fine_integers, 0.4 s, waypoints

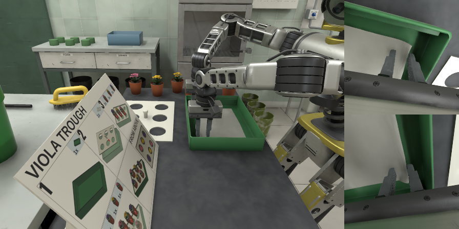R 436 -225 29, 0 0 -100, 99 -13 0, 25. L 463 -13 29, 0 0 -100, 99 -12 -1, 25. Base. Camera 658 640 466, -11 -87 -47, -99 12 1
43569,-22521,2916,-23636,-20679,-34,2490,46277,-1259,2926,-23496,-20764,13,2514,0,0,0

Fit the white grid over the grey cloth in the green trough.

45202,-22391,10220,-23957,-20236,-216,2890,46360,1117,10765,-23505,-20784,13,2514,8,11,4
